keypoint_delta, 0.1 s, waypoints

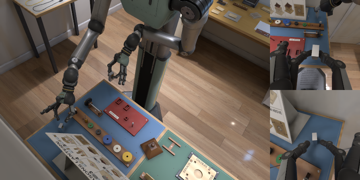R -296 964 513, -16 67 -72, -98 0 22, 27, tips 0 -23 145, 23 103 129, 0 22 147, -23 103 129. L -52 884 769, -47 68 -56, -76 0 64, 9, tips 0 15 144, 23 -80 145, 0 -12 146, -23 -80 145. Base. Camera 1847, 8 79 60, 100 -9 0

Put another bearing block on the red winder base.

R499508495496500501504500499t500499500i500501499m500500500r500501499 L501501499504498496490498507t500476487i500500500m500536476r500500500 B500500500
